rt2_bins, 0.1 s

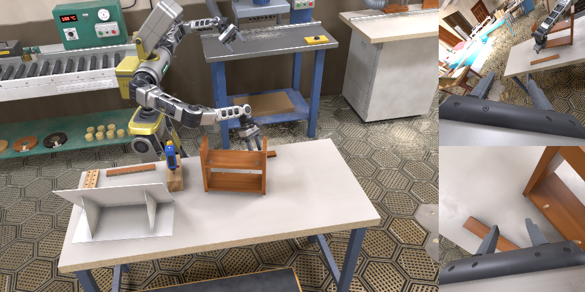R 580 -230 90, 31 -36 -88, -48 -86 18, 56. L 451 269 415, 58 -73 -36, -71 -23 -67, 70. Base. Camera 671 -1592 1194, -15 77 -62, 99 14 -7

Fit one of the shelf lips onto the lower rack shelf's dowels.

0 125 132 129 133 139 147 125 128 128 128 128 128 128 93 128 128 128
